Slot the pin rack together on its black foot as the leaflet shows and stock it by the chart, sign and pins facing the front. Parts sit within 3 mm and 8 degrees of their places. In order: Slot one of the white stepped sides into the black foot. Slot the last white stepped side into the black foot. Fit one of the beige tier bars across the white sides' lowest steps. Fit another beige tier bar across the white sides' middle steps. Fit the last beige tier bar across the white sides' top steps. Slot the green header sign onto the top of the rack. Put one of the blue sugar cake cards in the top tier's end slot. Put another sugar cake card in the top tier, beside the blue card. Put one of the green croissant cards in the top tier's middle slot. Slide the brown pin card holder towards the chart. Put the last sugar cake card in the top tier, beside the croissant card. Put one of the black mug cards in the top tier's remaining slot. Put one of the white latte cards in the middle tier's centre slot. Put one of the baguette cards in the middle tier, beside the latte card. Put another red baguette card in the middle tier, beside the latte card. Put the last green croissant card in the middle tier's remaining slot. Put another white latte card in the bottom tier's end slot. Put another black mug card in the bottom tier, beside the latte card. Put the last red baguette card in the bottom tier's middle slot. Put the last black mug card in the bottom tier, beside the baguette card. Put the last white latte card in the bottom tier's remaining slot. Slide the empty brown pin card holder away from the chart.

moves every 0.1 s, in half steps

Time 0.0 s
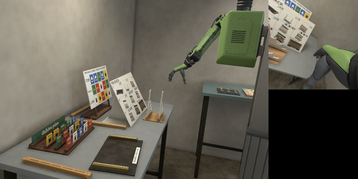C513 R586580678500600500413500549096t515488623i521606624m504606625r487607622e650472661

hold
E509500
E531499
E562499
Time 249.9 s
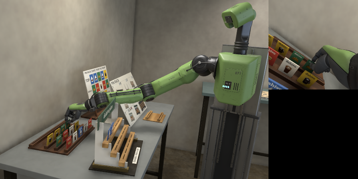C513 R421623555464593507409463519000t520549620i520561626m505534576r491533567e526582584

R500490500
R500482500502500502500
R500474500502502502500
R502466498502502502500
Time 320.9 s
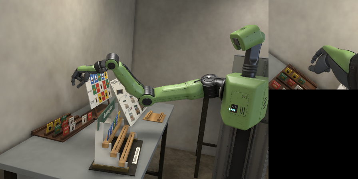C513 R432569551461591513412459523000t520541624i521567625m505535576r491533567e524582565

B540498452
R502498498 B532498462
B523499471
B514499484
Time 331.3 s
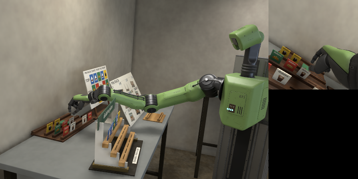C513 R423612568461591515415458531000t520541624i521568626m505535576r491533567e531597578

hold
hold
hold
hold
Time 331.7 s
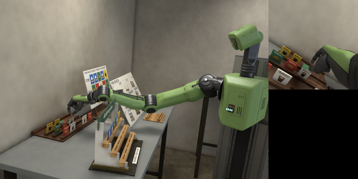C513 R423613567461591515415458531000t520541624i521568626m505535576r491533567e531597578

hold
R500522500
R500542500498498500500
R500548500
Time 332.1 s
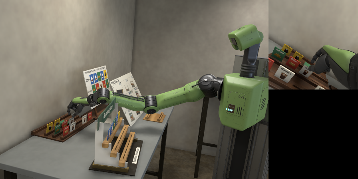C513 R422618567461591514414458531000t520541624i521568626m505535576r491533567e531598578

R500538500500498500500
R502522498500498500500
hold
hold
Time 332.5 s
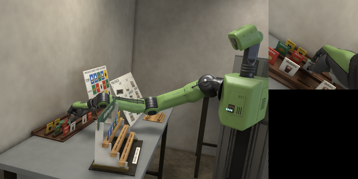C513 R422623567461591513414459530000t520541624i521568626m505535576r491533567e532600578

hold
R500500500t501508497i500493500
Ri500492500
hold
hold
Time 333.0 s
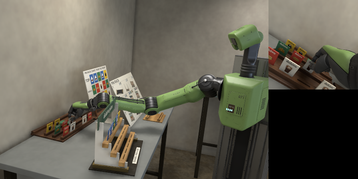C513 R422623567461591513414459530000t520547622i521561626m505535576r491533567e532600578

Rt501503498i501496499
Rt501504497i501494498
Rt502505497i500493498
Rt501506497i499493498
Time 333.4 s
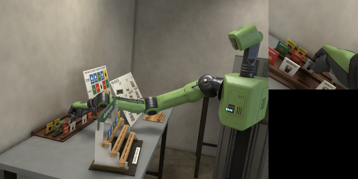C513 R422623567461591513414459530000t521547621i522560625m505535576r491533567e532600578

Rt501507497i499493498
Rt500508497i499493498
hold
hold
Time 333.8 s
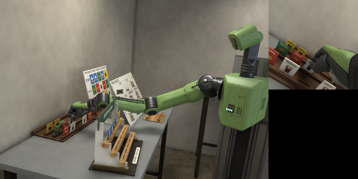C513 R422623567461591513414459530000t521548621i521560626m505535576r491533567e532600578

R500490500
R500482500
R500472500502502500500
R504464500500504500500
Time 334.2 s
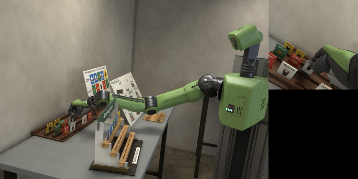C513 R422619567461591514414459531000t521548621i521560626m505535576r491533567e532599578

R516442501498510500500
R528422505496518498500
R536410506494520496500
R540410506492522498500
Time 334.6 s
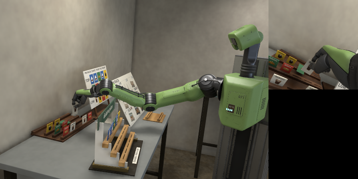C513 R429602568464592515419461543000t521548621i521560626m505535576r491533567e530595579

R542410508492520500500
R544410508492520500500
R544410508490518500500
R546412508488518503500
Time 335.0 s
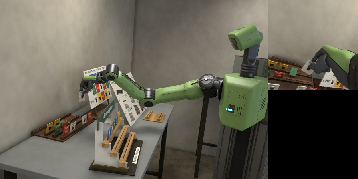C513 R438582570465593513426463556000t521548621i521560626m505535576r491533567e528589581

R548414508488516505500
R551414510486516507500
R551414510484514507500
R550416508484512509500
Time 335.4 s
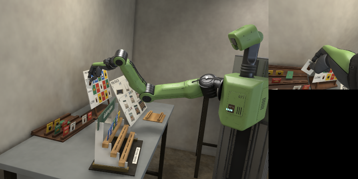C513 R449564571461592507435467568000t521548621i521560626m505535576r491533567e526582582

R544428508486510509500
R536446508490508508500
R522470505494504504500
hold
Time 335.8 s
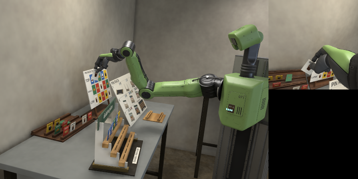C513 R455554572457590503440468573000t521548621i521560626m505535576r491533567e525577582

hold
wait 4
R500498500
hold
hold
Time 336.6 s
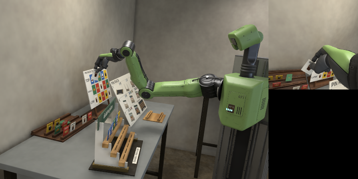C513 R455554572457590503440468573000t521548621i521560626m505535576r491533567e525577582

hold
B498500502
B492500511
B484500524
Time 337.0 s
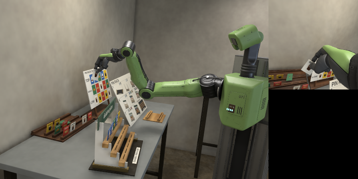C513 R455554571457590503438468572000t521548621i521560626m505535576r491533567e526577582

R504498500 B475499538
B467498550
B460498560
R502500500 B454497566
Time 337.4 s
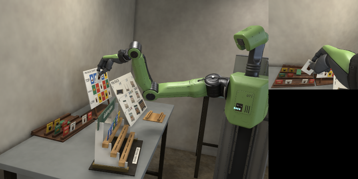C513 R463554553457590496428468562000t521548621i521560626m505535576r491533567e530577576

R502500500 B449496573
B446496578
B445495579
R500498500 B445495579
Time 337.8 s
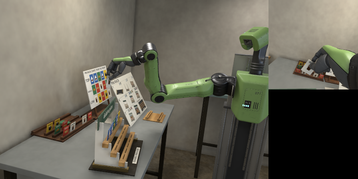C513 R479554528459590486416468544000t521548621i521560626m505535576r491533567e539577566

B446495576
B449496571
R500500500500500500500 B452496565
R498500499 B457497558
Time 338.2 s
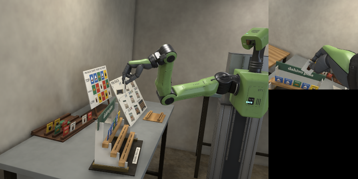C513 R499554510463590478409468525000t521548621i521560626m505535576r491533567e549577559

B464497549
R498500499 B472498538
B480498526
R497500500 B488499514
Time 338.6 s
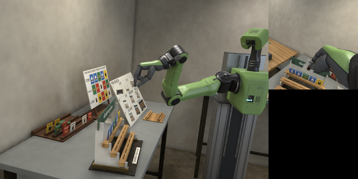C513 R510554503465590474406468515000t521548621i521560626m505535576r491533567e556577557

hold
hold
R500502497500500500500
hold
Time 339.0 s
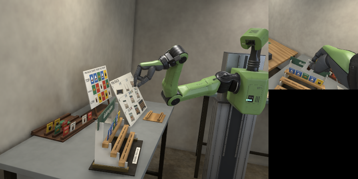C513 R510554503465590474406468515000t521548621i521560626m505535576r491533567e556577557

hold
hold
hold
R491526493503502500500 B500500500
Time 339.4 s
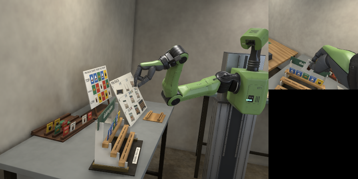C513 R510554503465590474406468515000t521548621i521560626m505535576r491533567e556577557

R482556488507504501500
R473582486513506500500
R469594488513506500500
R471598492513506500500
